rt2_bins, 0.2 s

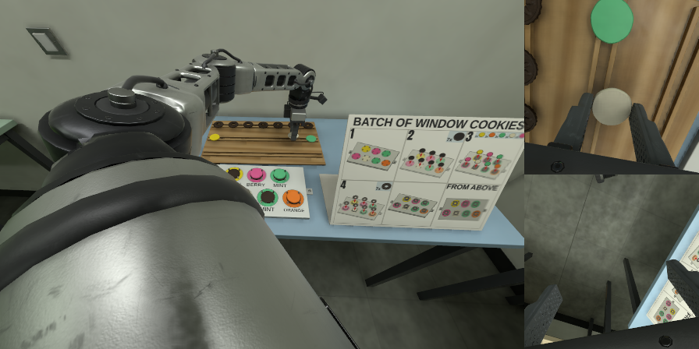R 305 -153 400, 0 0 -100, 0 100 0, 110. L 500 486 56, 0 0 -100, -58 -81 0, 39. Base. Head 57 50. Camera 82 64 499, 35 54 -77, 84 -54 0

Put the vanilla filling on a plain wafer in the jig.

0 128 128 128 128 128 128 0 98 116 135 128 128 128 167 128 128 128 128 128
